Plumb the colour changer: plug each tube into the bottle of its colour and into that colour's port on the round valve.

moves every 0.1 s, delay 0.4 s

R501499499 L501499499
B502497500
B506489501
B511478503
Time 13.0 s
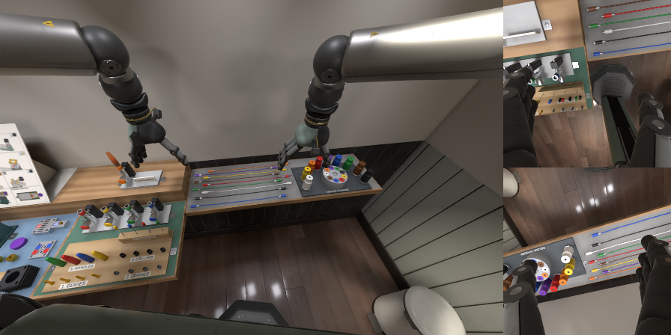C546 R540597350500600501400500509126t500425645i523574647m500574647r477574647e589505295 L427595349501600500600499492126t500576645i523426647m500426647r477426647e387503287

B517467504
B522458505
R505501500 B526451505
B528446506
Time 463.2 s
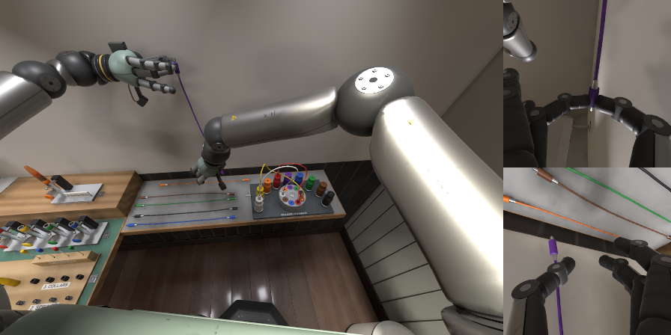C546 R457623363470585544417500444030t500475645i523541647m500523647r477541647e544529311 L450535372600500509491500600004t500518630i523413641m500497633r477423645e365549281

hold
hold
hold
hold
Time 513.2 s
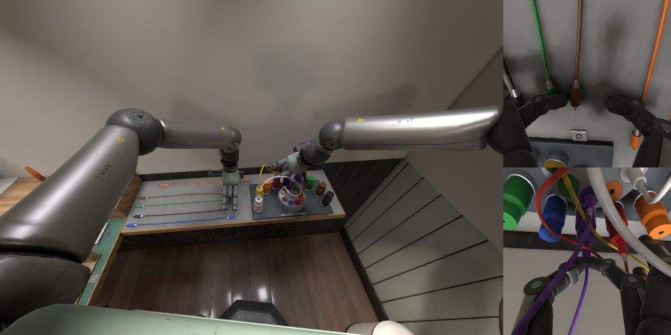C546 R539631375488585551404502474000t500490644i523570648m500507646r477570648e602533301 L477666367499599490506510599044t500532629i523399631m500470631r477397629e436552326

hold
R502508497 L500500499t500495500i500498498m500504500
R503513496 L500501499t500494500m500505500
R504518496 Lm500505500e502506501
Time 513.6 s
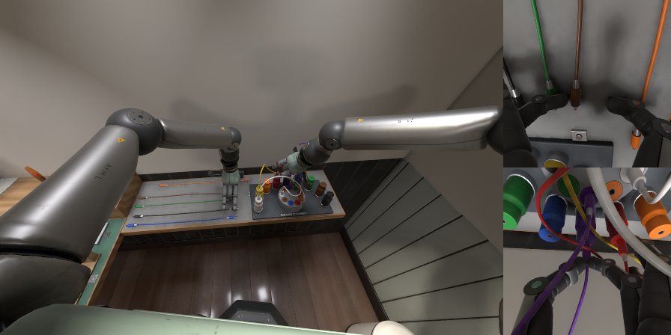C546 R539631375488585551404502474000t500490644i523556651m500507646r477561650e602533301 L477666367499599490506510599044t500532629i523399631m500470631r477397629e436552326

R505523496 Lt500496500m500505500
R505523497i500495500r500496500 Lt500497500m500505500
R506525497t500516492 Lm500505500
R506526497i500495500 Lt500497500m500505500
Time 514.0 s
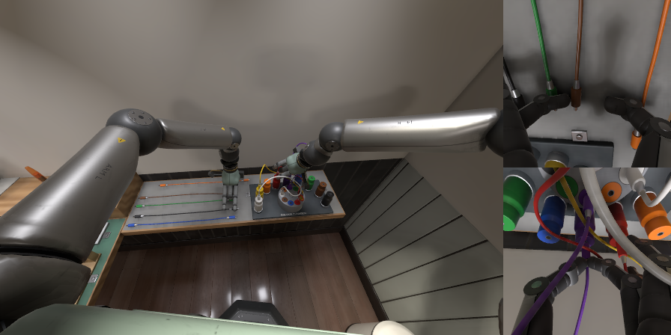C546 R539632375487585552404502474000t500491643i523555651m500507645r477559650e603534301 L477666368499599490506510599037t500528629i523400632m500474631r477397629e437552326

R506524497i500495499r500497499 Lt500497500m500499500
R506519498m500474486r500497499e494504504 L501501502t500496500m500499500
R505514498i500496499m500481491r500496499e493500504 Lt500496500m500498500
R504510498 Lt500496500
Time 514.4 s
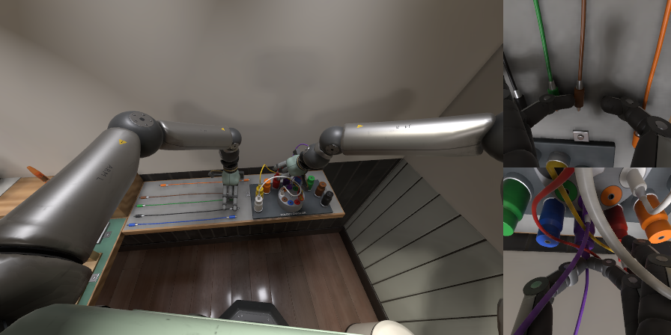C546 R539634376487584553404501474000t500491643i523551651m500507644r477556650e604536303 L477666368499599490506510599029t500525629i523400632m500478631r477397629e437554327

R503508498
R503508498 Lt500497500
Ri500495499r500495499 Lt500497500
Rm500483492 Lt500497500
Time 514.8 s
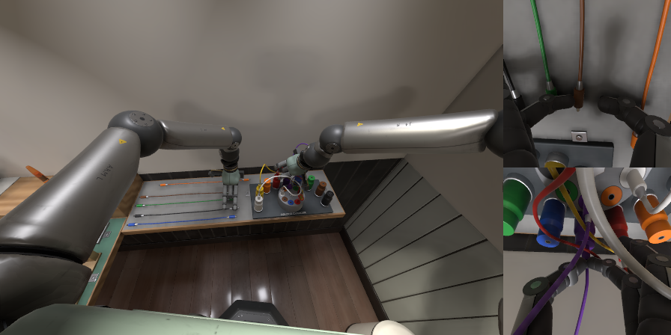C546 R539633376487584552404501474000t500490643i523546650m500507644r477552649e603534302 L477666368499599490506510599025t500521629i523400632m500478630r477397629e437553327

Ri500495499r500495499
Ri500496499r500495499 Lt500498500
R502508498i500496499r500495499 Lt500498500
Ri500496498r500495499 L500500500t500498500
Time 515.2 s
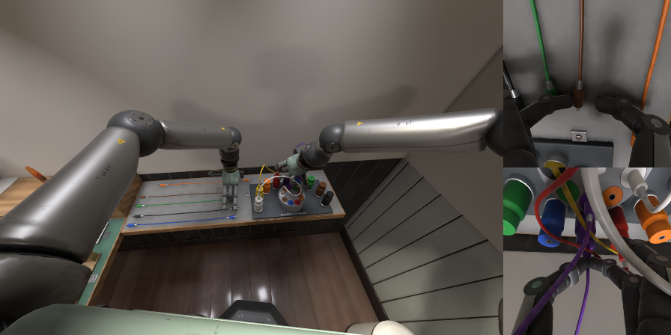C546 R539633375487585552404502474000t500492643i523542649m500508645r477548648e603534302 L477666368499599490506510599022t500518629i523400632m500478630r477397629e436553326

Ri500496498 L500501500t500498500
Lt500498500
Lt500498500
Lt500498500
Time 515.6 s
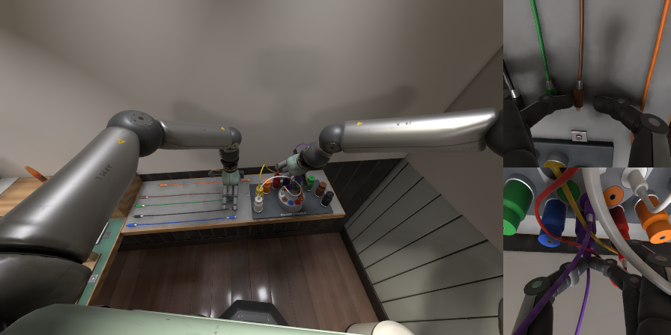C546 R539633375488585552404502474000t500492642i523537648m500509645r477544647e602534301 L477666368499599490506510599020t500516629i523400632m500478630r477397629e436553326

Lt500498500
Lt500498500
Rt500499499i500504500m500501499r500502500 Lt500498500
Rt500492498m500505499 Lt500498500
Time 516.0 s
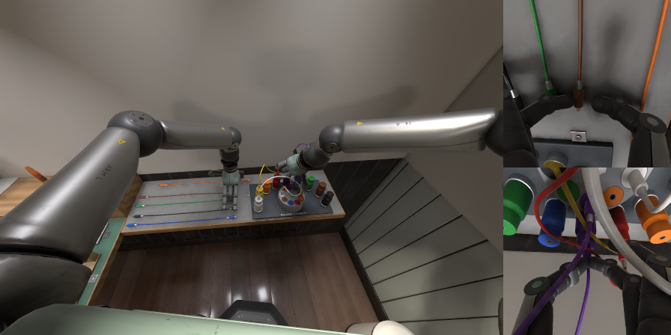C546 R539633375488585552404502474000t500492642i523534646m500509645r477543647e602534302 L477666368499599490506510599019t500514629i523400632m500478630r477397629e436553326

Rt500493497m500505499 Lt500498500
Rt500493497m500505499 Lt500498500
Rt500489499m500505499
Rt500492502m500506499r500499500 Lt500498500
Rt500495503m500509501
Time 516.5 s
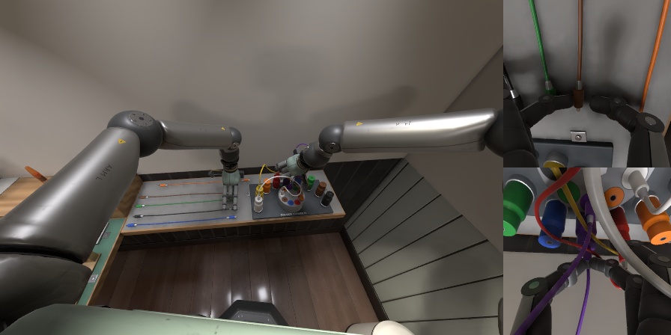C546 R539634375488585551404502474004t500489641i523537646m500511643r477544647e602534301 L477666368499599490506510599016t500512629i523400632m500478630r477397629e436553326

Rm500508502r500498500 Lt500498500
Rr500497500 Lt500498500
Rt500501501m500503502r500496500 Lt500498500
Rm500501501r500495500 Lt500498500
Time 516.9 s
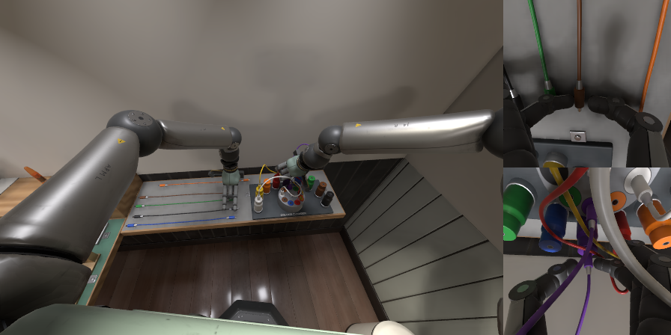C546 R539635374488585551403502474019t500479641i523537646m500517642r477545647e602534301 L477666367499599490506510599014t500510629i523400632m500478630r477397629e436553325

Lt500498500
Lt500500498i500498498m500505498r500501501
Rr500496501 Lt500496496i500501501m500513495r500503503
Rr500497501 Lt500492493i500504503m500519490r500506505
Rr500498501 Li500506505m500516492r500507506
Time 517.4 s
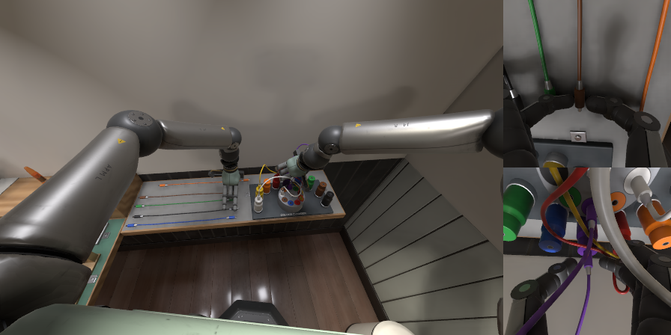C546 R539635374488585551403502474026t500479643i523537646m500523644r477544646e602534301 L477666367499599490506510599012t500507629i523400632m500478630r477397629e436553325

Lt500490493i500506505m500516492r500507505
Rr500499500 Li500507505m500517491r500506505
Lt500489493m500518491r500506505
Rr500499499 Lr500507505
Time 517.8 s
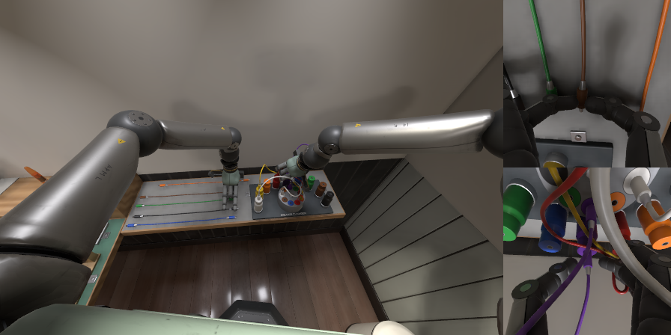C546 R539635374488585551404502474025t500479643i523537646m500522644r477544647e602534301 L477666367499599489506511599006t500507627i523402633m500483628r477400632e436553325

Li500505503
Rr500498498
Lt500488492i500505503m500519490
Rr500498500 Li500506503
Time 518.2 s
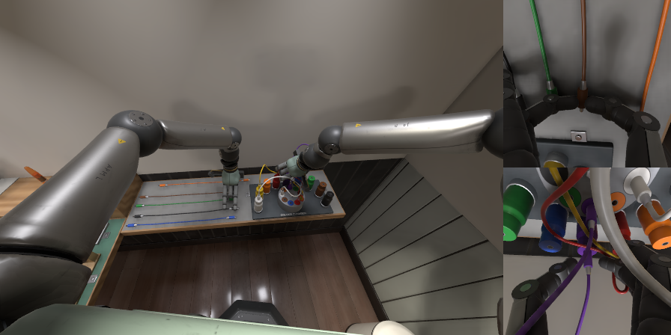C546 R539635374488585551404502474025t500479643i523537646m500522644r477545647e602534301 L477666367499599489506511599006t500506628i523408638m500483629r477404635e436553325

R500497497500500501500r500498501
R500493491500500503500r500498502 Li500506504m500519489
R498489485499499506500r500497502 Lt500488491i500507504r500504503
R494486483498499509500r500498502
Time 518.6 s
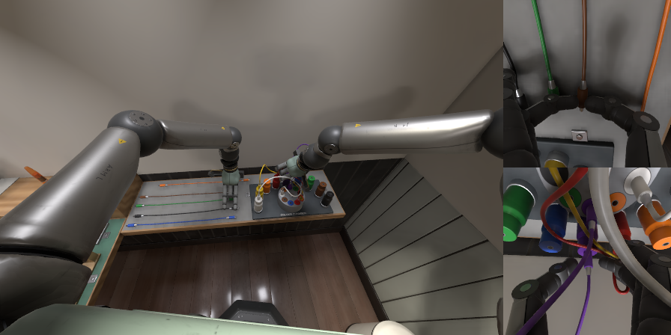C546 R539635374488586551403502474025t500479643i523537646m500522644r477544645e602534302 L477666367499599488506512599005t500506629i523410639m500483630r477407637e437553326

R489486483496499512500r500500501 Li500505503
R483487485496499517500t500499501r500504499
R480486485496498521500t500498501m500500501
R482490490495499521500t500497502m500500502r500504498
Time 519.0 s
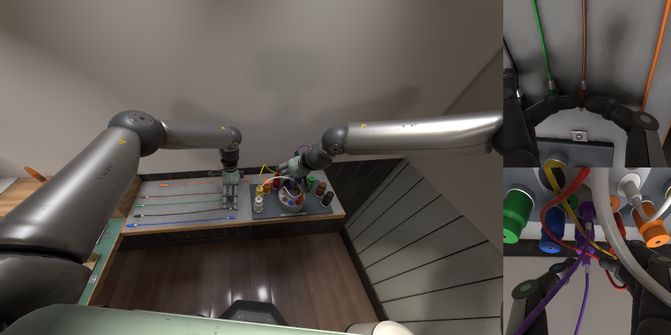C546 R539633372485585550403498474025t500479643i523537646m500522644r477543647e605534299 L477666367499599488506512599005t500506629i523412640m500483630r477407637e437553325

R483493495494499521500m500500502e513516491
R481494497495499521500t500498501
R479492495495500520500
R476490493495500519500
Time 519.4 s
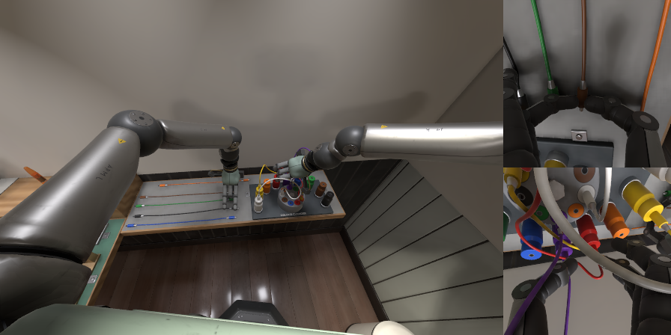C546 R533628366466583545406475475026t500479643i523538646m500523645r477543648e614537293 L477666367499599488506512599005t500506629i523412641m500483630r477407637e437553325

R475490493496500516500
R479492494497500512500
R486495496498500508500
hold
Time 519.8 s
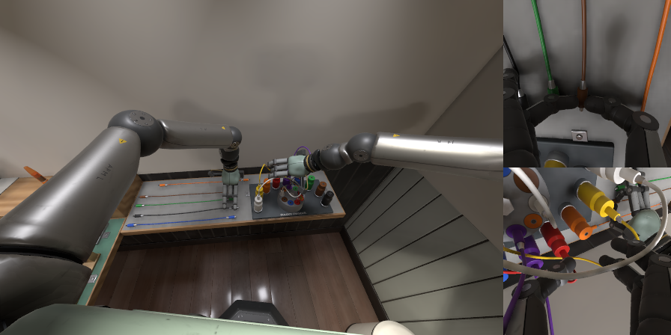C546 R525626364444574539417449477029t500476645i523538646m500523646r477544647e619544289 L477666367499599488506512599005t500506629i523412641m500483630r477407637e437553325

R498500499500500501500
R499499499
hold
hold
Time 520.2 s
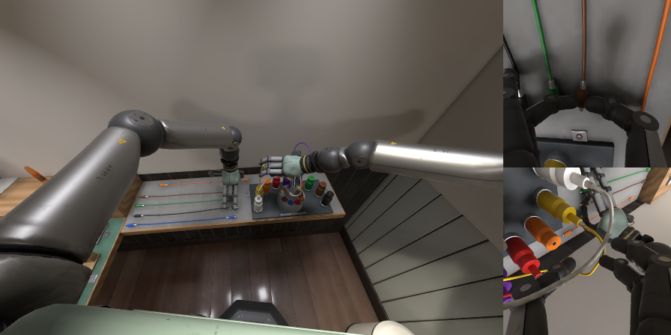C546 R515622362429562535430431481029t500476645i523538646m500523647r477544647e620549289 L477666367499599488506512599005t500506629i523412641m500483630r477407637e437553326

hold
R500497499
R499494498
R499493498
R499494498
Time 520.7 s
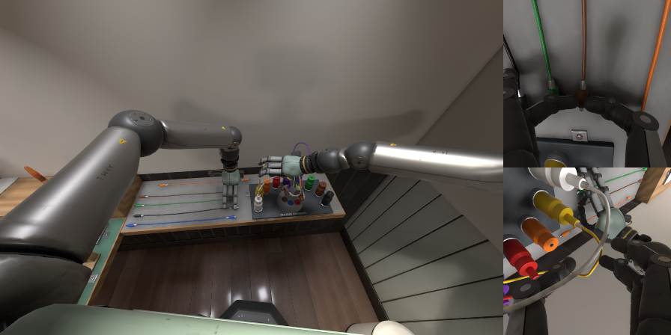C546 R515622361429561535431430481029t500476645i523538646m500523647r477544647e620550289 L477666367499599488506512599005t500506629i523412641m500483630r477407637e437553326

R499494498
R499494498
R500494498e500495500
R500494498e500495500
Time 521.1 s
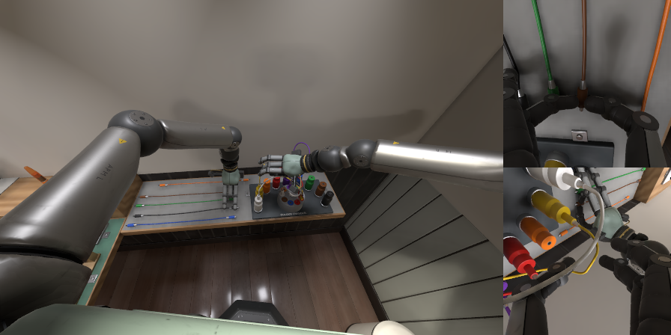C546 R515619361429561535431430481029t500476645i523538646m500523647r477544647e621549288 L477666367499599488506512599005t500506629i523412641m500483630r477407637e437553326

R499493498e500497500
R499494498500499500500e500499500
R500494499e500497500
R500494499
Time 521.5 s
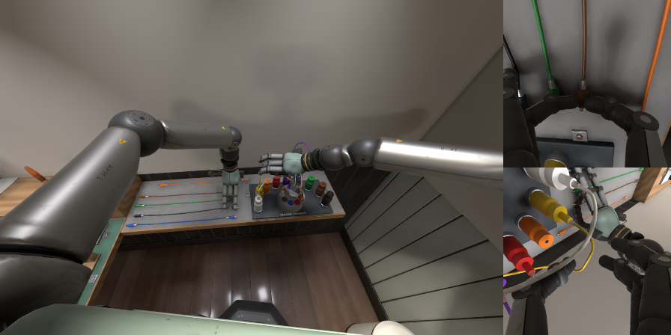C546 R515617360429561535431430481029t500476645i523538646m500523647r477544647e621547288 L477666367499599488506512599005t500506629i523412641m500483630r477407637e437553326

R499493498
R499494498
R500494499
R500495499
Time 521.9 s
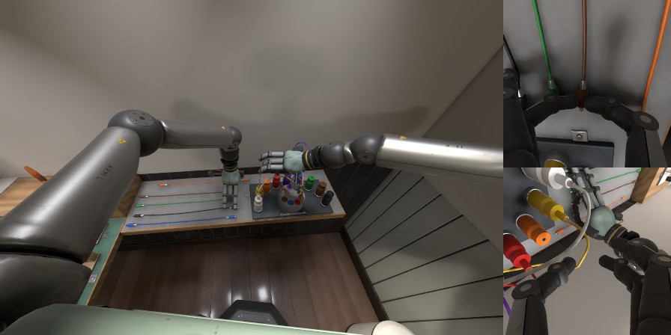C546 R515615360428561534431430481029t500476645i523538646m500523647r477544647e621546287 L477665367499599488506512599005t500506629i523412641m500483630r477407637e437553326

hold
R499498499
hold
hold
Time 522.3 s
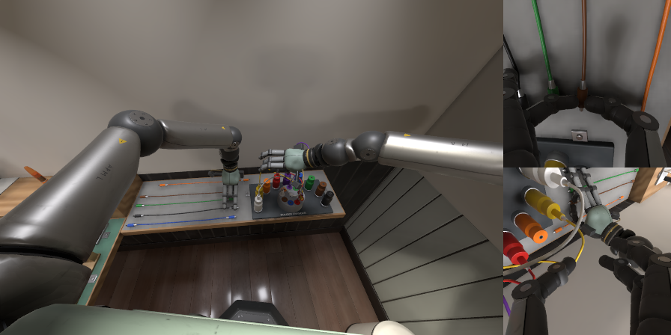C546 R515612360428561534431430481029t500476645i523538646m500523647r477544647e622545287 L477666367499599488506512599005t500506629i523412640m500483630r477407637e437553326

hold
hold
R500500500
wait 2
R500491497501501495500
R502481494502501489500
R505475492504500482500
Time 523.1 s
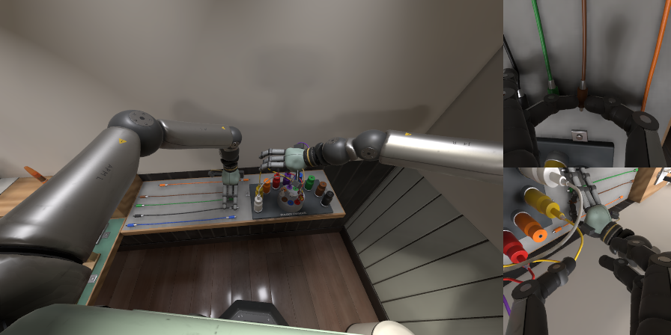C546 R515612360428561534431430481029t500476645i523538646m500523647r477544647e622544287 L477666367499599488506512599005t500506629i523412640m500483630r477407637e437553326

R508475493506500477500e484457505
R509477494507500476500e478456507
R510480495506500477500e476461507
R508485497505500481500e478469506
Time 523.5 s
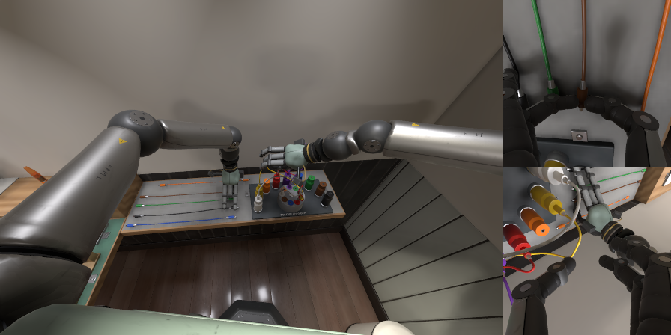C546 R517607358436568536424438480029t500476645i523538646m500523647r477544647e621540286 L477666367499599488506512599005t500506629i523412640m500483630r477407637e436553325

R505489498503500487500
R503495498501500493500
R501498499
hold
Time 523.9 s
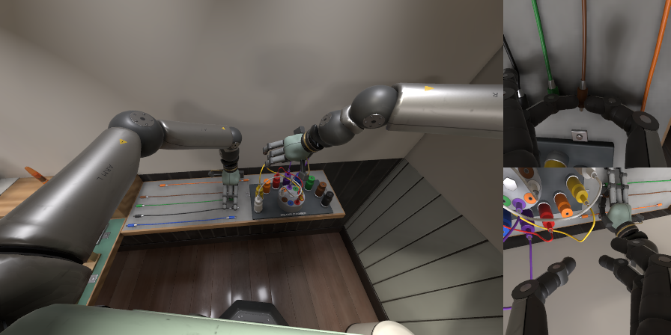C546 R522598356461581544408469475029t500476645i523538646m500523647r477544647e614523288 L477666367499599488506512599005t500506629i523412640m500483630r477407637e437553326

hold
hold
R498499499 L500497500t500486489i500504502m500523486
L500492500t500484487m500526482
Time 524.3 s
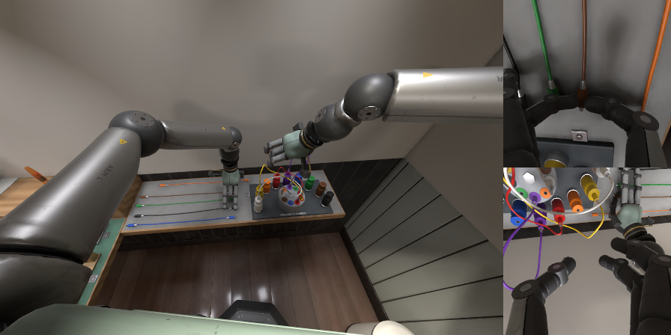C546 R523596356469584545406478475029t500476645i523538646m500523647r477544647e609517289 L477666367499599488506512599005t500506629i523412640m500483630r477407637e437553326

R498499498501499499500 L499485500t500483487i500504502
R497499497501498499500 L499478499i500504502m500527482
R495498497501497498500 L499468499501499496500i500504502
R495498497501497498500 L500460498501499491500
R493498497501496498500 L498449498501498485500
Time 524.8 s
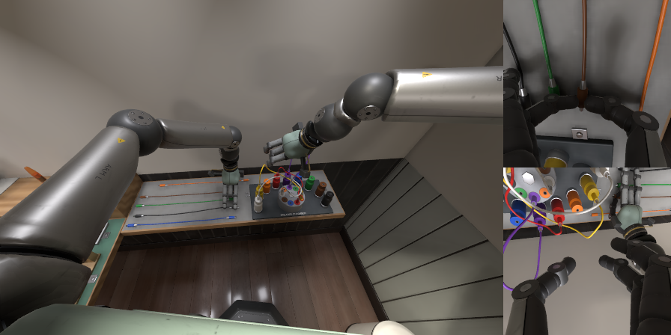C546 R523596356469584545406478475029t500476645i523538646m500523647r477544647e609517289 L477664367499599489506511599005t500506629i523415642m500483630r477409639e436552325

R492498497502496498500 L498440498501498480500t500483486i500502501m500527481
R492498497502496497500 L499436498502498478500
R492498496501495497500 L500435498502497477500
R491498496501495497500 L500436498501497478500e457489477
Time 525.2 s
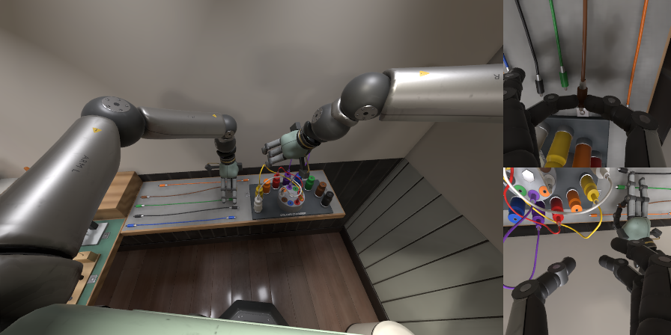C546 R521596355469584545406480471029t500476645i523538646m500523647r477544647e608516289 L477654367503599490506510599005t500506629i523419644m500483630r477411640e427544324

R491498496502495498500 L501437498501498479500
R491498497502495498500 L503438498501498480500
R491498497502495497500 L503440498501498480500
R489499496502495497500 L502443499501498479500
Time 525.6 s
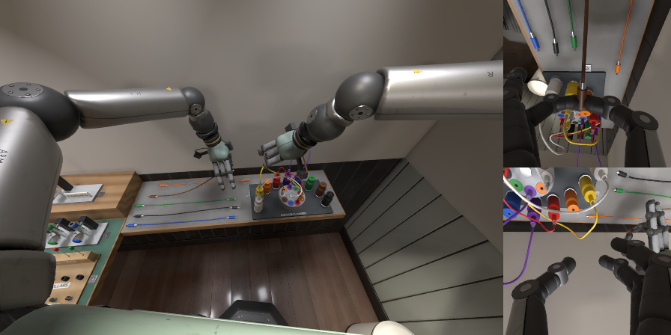C546 R518596354469584545408485464029t500476645i523538646m500523647r477544647e606515291 L478625367536593494504505600005t500506629i523421645m500483630r477411640e403536316

R488499496501495497500 L501448498501498479500
R487498496501496497500e486494506 L500454498501498481500
R487498497502496498500e486494505 L500459498501498482500
R487499497501496498500 L501463498501498482500
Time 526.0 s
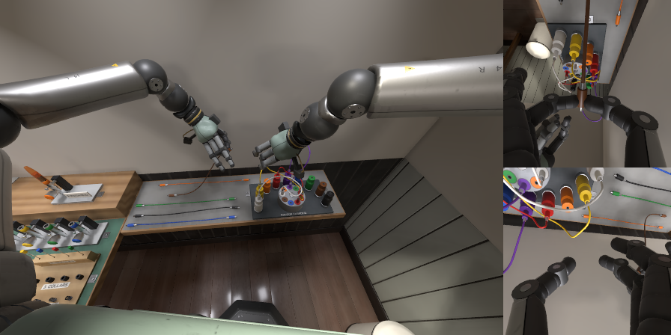C546 R514595353469584544410490457029t500476645i523538646m500523647r477544647e602513292 L479597368563578498501502600005t500506629i523421645m500483630r477411640e388534306

R487499497501497498500 L501469498501498482500
R486498497501497499500 L497478498501499483500
R485499497501498499500 L488486498501499483500
R480502499501498499500 L469492496501498483500
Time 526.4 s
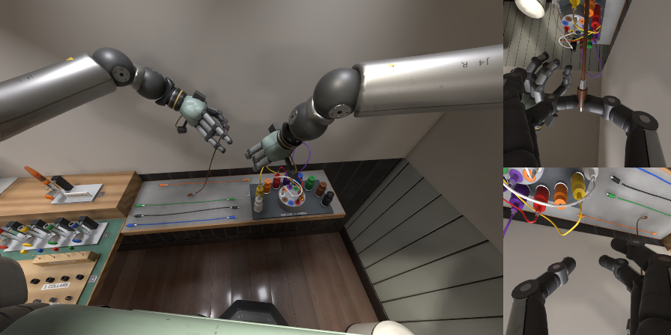C546 R508594352470584544413495451029t500476645i523538646m500523647r477544647e597510294 L480576368582557502498500600005t500506629i523421645m500483630r477411640e379539298

R473506500501498499500 L451495494501498484500
R465511502501498499500e464504516 L444496494501498486500
R459515503e457506517 L450494495501499487500
R459518504500499499500e456511516 L463488496501499489500
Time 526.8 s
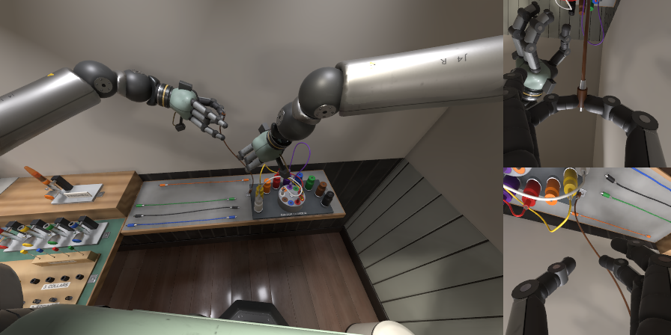C546 R502594352470585544415497447029t500476645i523538646m500523647r477544647e591509297 L477565367594534505495500600005t500506629i523421645m500483630r477411640e372547292

R461520505e457514514 L476481497501499491500
R466520504501499500500 L487474497501500492500
R470520502 L492471497501500494500
R473523500 L499470498
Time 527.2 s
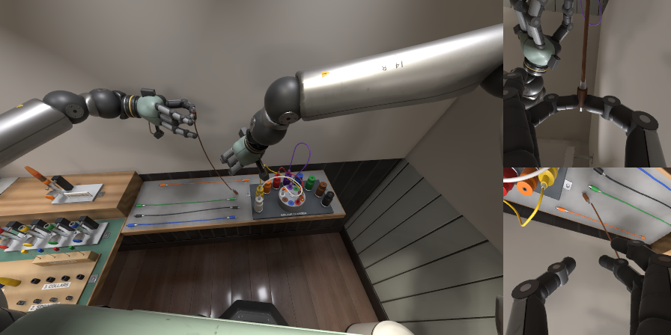C546 R487599353470585544417499445029t500476645i523538646m500523647r477544647e577511303 L455563366599513508492500600005t500506629i523421645m500483630r477411640e363554278

R474526500 L504468499500500499500
R476527501 L508468499
R479525501 L510471499
R485519500e480514502 L510475499e503492507
